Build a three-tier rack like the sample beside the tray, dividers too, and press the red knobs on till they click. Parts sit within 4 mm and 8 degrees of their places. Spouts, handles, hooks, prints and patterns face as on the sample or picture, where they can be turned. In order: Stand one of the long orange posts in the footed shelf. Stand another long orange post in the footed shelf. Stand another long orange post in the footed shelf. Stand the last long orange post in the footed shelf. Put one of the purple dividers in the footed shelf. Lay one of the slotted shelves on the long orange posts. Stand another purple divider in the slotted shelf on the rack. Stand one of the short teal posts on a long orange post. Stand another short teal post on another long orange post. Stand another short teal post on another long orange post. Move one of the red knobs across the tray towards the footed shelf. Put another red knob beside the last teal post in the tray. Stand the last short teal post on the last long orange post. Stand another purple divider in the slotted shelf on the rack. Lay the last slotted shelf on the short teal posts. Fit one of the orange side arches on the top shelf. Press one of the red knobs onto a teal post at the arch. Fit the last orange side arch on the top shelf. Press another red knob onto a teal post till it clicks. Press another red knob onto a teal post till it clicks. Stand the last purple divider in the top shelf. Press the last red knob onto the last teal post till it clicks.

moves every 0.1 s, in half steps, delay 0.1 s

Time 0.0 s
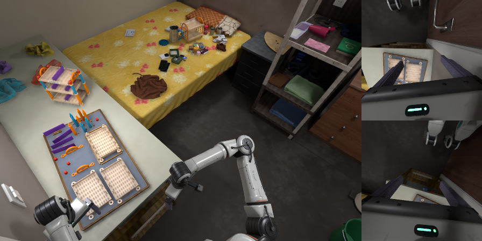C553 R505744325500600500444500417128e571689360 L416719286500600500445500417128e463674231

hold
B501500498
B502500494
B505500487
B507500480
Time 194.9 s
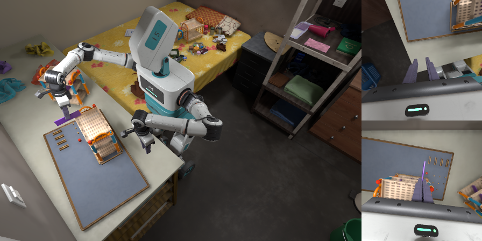C553 R355728423486599490440499580003e370678503 L463741383500600500440500580027e537673371

R602502506
R585520504
R557532504501500496500
R530534502
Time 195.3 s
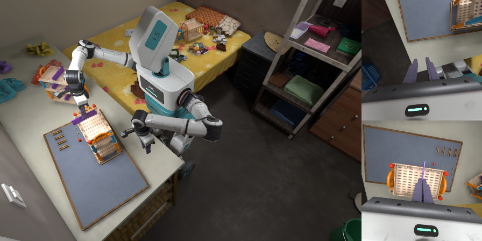C553 R376728424487599491441499581003e372675503 L463741382500600500440500580027e537673371

R513526500
R504514499
hold
hold
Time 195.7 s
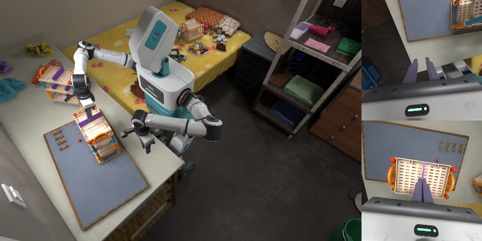C553 R380733424489599492441500581003e371677503 L463741382500600500440500580027e537673371

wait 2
R500502500
R498506501
R498510501
R500512500
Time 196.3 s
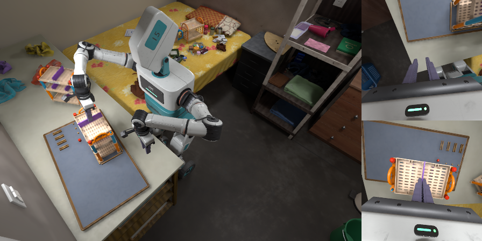C553 R380734424489599492441500581003e371677503 L463741382500600500440500580027e537673371

R498510499
R495506497
R495504497e502494499
R498506499499500502500
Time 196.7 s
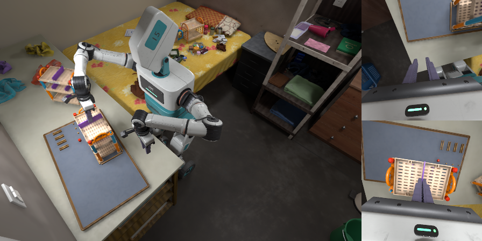C553 R380736424489599492441500581003e370678502 L463741382500600500440500580027e537673371

R500508500497500505500
R502510501494500508500
R502508501494500508500
R502508501
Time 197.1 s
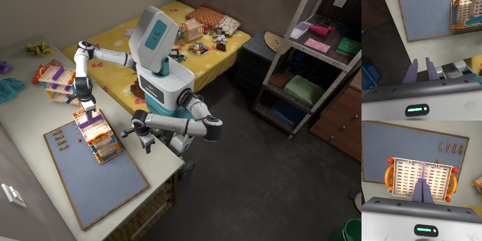C553 R380738424486598489441500580003e370677504 L463741382500600500440500580027e537673371

R501510502499500502500
R501512502
R500512500
hold
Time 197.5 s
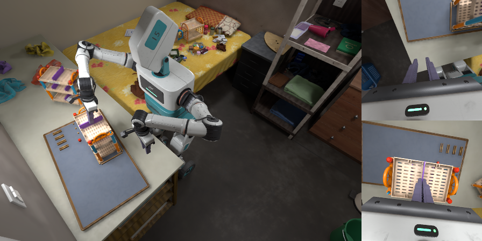C553 R380740424483598488441500581003e370677505 L463741382500600500440500580027e537673371

hold
hold
R500502500500500500525
hold
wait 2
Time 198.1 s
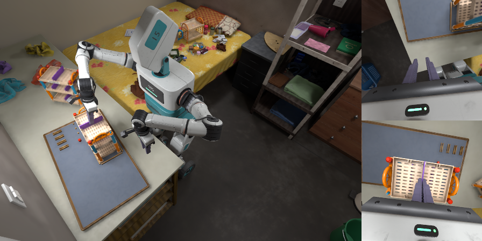C553 R380740424483598488441500581003e370678504 L463741383500600500440500580027e537673371

hold
hold
R500490500
R500470500
